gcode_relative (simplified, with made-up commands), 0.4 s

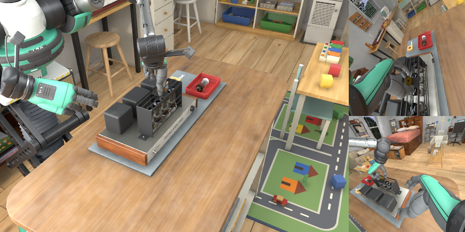R 452 -100 270, -20 68 -70, 96 29 0, 65, tips 15 7 124, 24 87 125, 6 87 125, -10 40 66, -22 39 60. L 513 165 189, -1 0 -100, 58 -81 0, 31, tips 15 -24 125, 24 -70 125, 6 -70 125, -10 -40 66, -21 -39 60. Base. Camera 1071 -517 738, -47 64 -60, 81 59 0

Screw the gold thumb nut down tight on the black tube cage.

T1 G91 G1 X0.0 Y0.0 Z0.0 A0.0 B0.0 C0.0 S65.9
T2 G91 G1 X0.2 Y0.2 Z-1.2 A0.0 B0.0 C-1.9 S19.8
T2 M100 (thumb) -0.9 0.1 0.1
T2 M100 (index) 0.0 6.3 0.0
T2 M100 (middle) 0.0 5.3 0.0
